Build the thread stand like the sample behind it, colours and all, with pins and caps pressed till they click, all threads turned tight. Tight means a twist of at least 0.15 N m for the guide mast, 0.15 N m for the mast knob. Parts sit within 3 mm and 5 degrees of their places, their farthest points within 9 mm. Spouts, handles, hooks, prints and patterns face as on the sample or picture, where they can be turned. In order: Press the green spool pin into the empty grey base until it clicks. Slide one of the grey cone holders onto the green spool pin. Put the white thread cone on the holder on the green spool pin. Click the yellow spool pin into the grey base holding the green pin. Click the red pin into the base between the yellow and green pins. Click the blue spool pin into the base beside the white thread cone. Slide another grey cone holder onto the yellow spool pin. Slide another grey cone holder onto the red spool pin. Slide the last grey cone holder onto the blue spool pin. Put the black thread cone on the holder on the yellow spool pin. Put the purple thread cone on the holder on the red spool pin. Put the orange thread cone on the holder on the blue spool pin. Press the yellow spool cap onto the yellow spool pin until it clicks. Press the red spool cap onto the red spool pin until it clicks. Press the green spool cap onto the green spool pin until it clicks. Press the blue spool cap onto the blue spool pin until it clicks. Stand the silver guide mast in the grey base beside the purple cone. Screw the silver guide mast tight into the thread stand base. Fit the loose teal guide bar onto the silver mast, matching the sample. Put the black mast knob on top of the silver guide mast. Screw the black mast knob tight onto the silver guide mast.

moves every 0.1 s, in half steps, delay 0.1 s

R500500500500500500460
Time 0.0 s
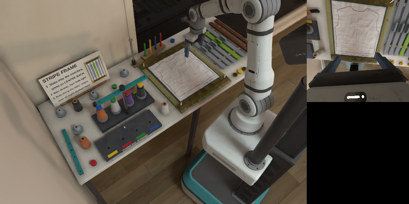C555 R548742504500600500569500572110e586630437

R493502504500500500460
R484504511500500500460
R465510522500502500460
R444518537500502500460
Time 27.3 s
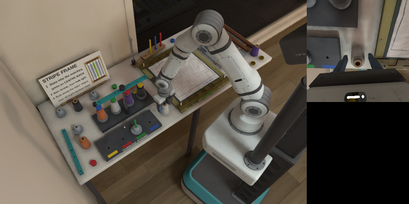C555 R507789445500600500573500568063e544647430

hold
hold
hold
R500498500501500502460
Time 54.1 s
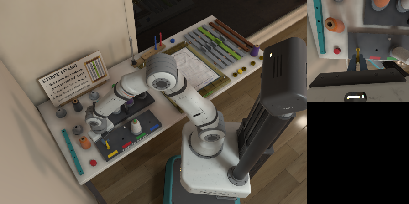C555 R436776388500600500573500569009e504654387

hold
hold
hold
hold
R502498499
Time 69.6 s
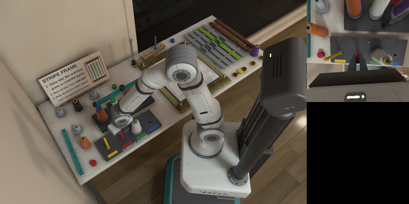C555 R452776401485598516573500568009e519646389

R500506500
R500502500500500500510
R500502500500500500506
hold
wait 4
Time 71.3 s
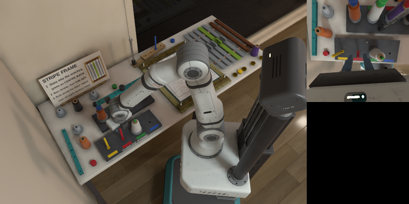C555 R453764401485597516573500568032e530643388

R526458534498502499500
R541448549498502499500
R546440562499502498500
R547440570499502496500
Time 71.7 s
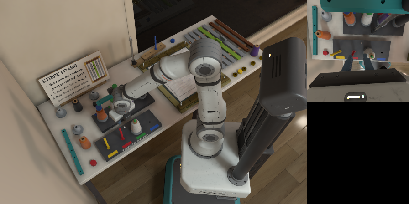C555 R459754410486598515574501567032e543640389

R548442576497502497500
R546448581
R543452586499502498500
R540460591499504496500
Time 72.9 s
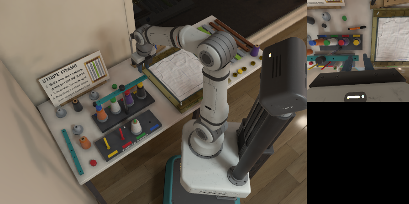C555 R483734470492599509577501563032e543641401

R513520606497502497500
R513524606499502496500
R513526604499502496500
R510528603499504498500
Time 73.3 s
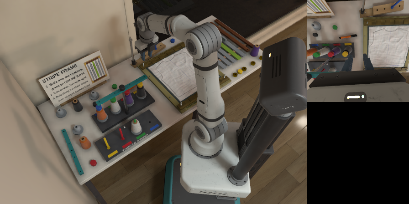C555 R486737490494600507578500563032e537645414

R508532604499504498500
R510532603497502497500
R510534603
R510536601499502498500
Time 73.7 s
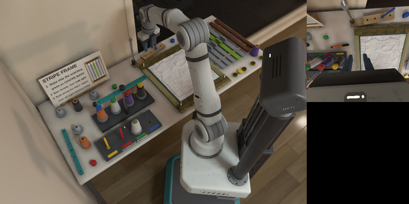C555 R489745516496600504579500561032e530657437

R511536599499504498500
R512536601498502499500
R514536600498502499500
R516536600499502496500
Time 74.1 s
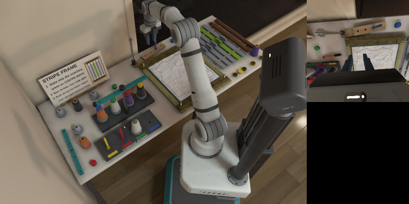C555 R491753538498600502580501560032e527673456

R516536595499502496500
R516534587498502499500
R515526575
R512518557500502500500
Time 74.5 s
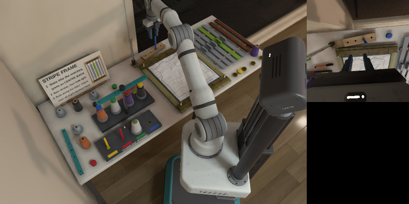C555 R495760556500600500581500559032e526690469

R508514537
R503516518
R502516506
R500510500
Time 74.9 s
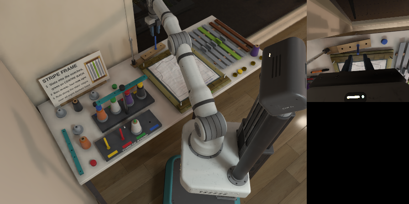C555 R497764564500600500582500558032e526705476

hold
hold
R500512500
R500528500
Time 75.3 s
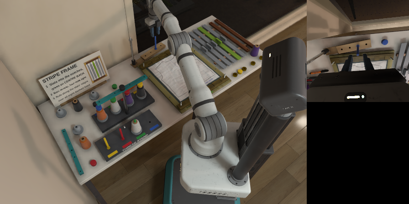C555 R497765564500600500582500558032e526705476

R500542500
R500546500
R500538500
R500526500
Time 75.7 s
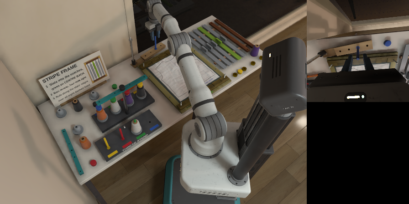C555 R497774564500600500582500558032e526706477

R500512500
R500504500
hold
R500500500500500500468
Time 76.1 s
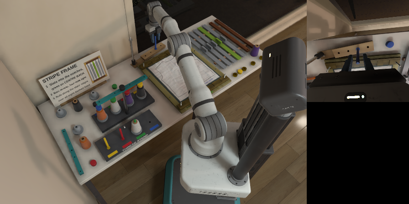C555 R497777565500600500582500558032e526707477

hold
hold
hold
hold
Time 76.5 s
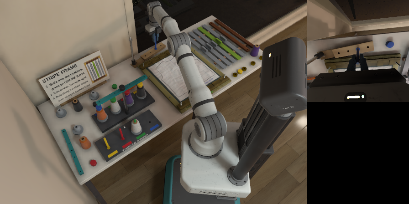C555 R497777565500600500582500558009e526707477

hold
R500498500
R500488500
R500476500
R501474496
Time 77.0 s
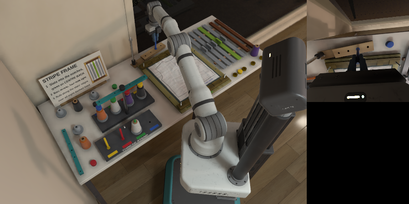C555 R497775565500600500582500558009e526706477

R501476487
R499474467
R497472445
R501466421
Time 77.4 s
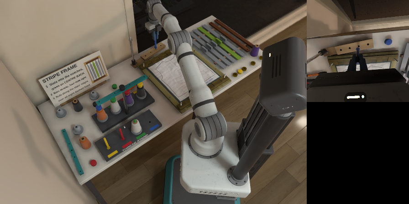C555 R496770560500600500582500558009e526694471

R503464406
R505464399
R509468398
R511472399
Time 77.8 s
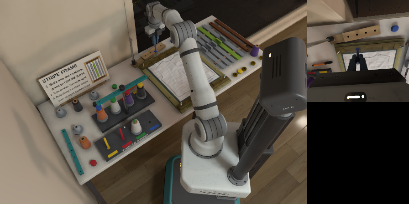C555 R497762539499600501582500558009e529671455

R513474399
R512478397
R512480397
R512484397
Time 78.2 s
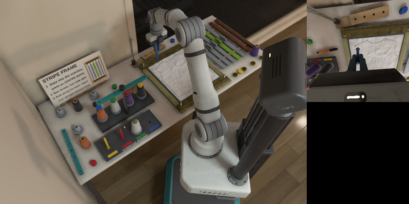C555 R499758520499600501582500558009e532659442

R514486396
R512490397
R508492396
R506496396
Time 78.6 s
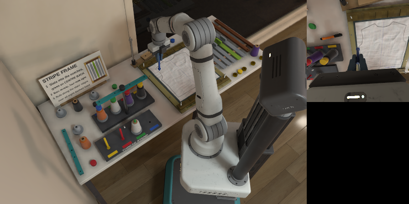C555 R502755497499600501582500558009e537649425

R504500395
R500504396
R495506395
R490512397
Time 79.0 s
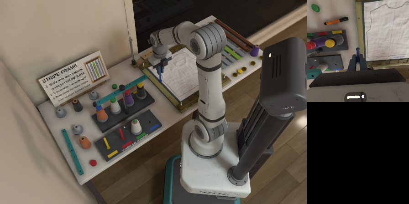C555 R503755474500600501582500558009e542643408

R486516398
R479520402
R473524404
R467528405
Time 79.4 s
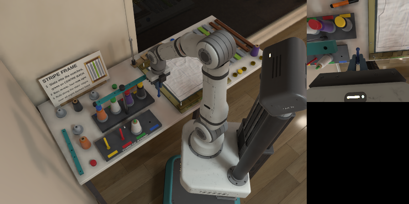C555 R499759449500600501582500558009e547640395

R462532411
R461534422
R463532436
R468526453
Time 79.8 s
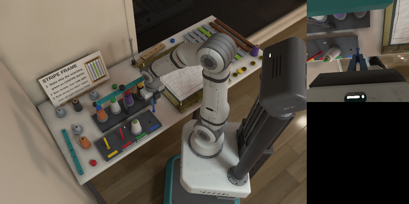C555 R492765432500600500582500558009e546640394

R477522469500500500500
R487520485
R496516495
R500510500
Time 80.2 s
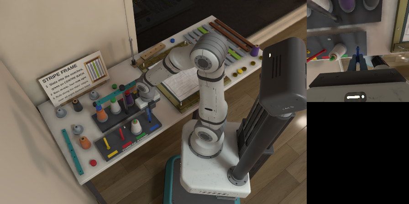C555 R487771425500600500582500558009e540641395

hold
hold
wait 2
R501500502
R499504502
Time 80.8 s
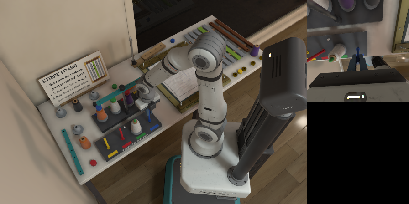C555 R487772425500600500582500558009e539641396

R499508502
R501510502
R500510500
R500510500
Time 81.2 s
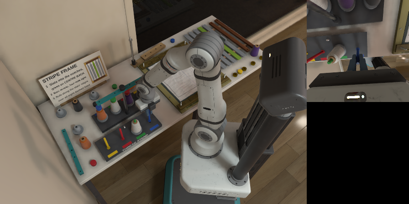C555 R487774425500600500582500558009e537642397

R500512500
R500512500
R500514500
R500514500
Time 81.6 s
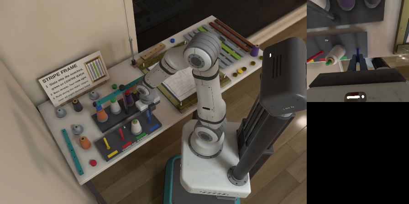C555 R487775425500600500582500558009e536642398

R500518500
R498522501
R498500501
hold
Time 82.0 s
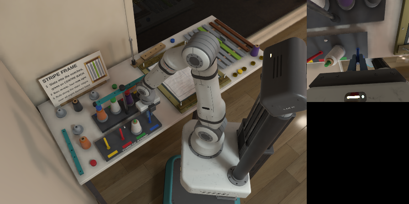C555 R487777425500600500582500558009e535643398

hold
hold
hold
hold
R500494500
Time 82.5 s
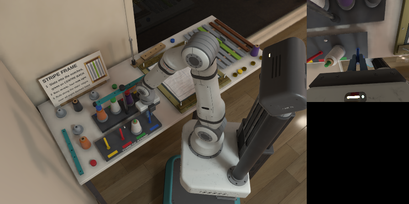C555 R487777425500600500582500558009e535643398

R500498500
R500502500
R500504500
hold
hold
R500500500500500500500
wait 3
R500500500500500500510
R500500500500500500506
hold
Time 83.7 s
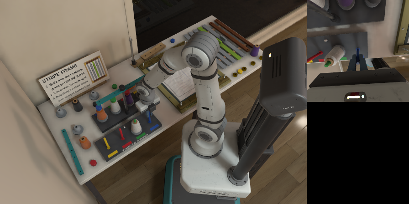C555 R487777425500600500582500558016e535643398

hold
R500496500500500500506
R500486500
R500470500
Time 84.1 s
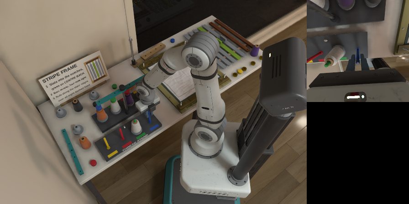C555 R487776425500600500582500558015e536642398

R500452500
R500446500500500500533
R496456499
R484468494
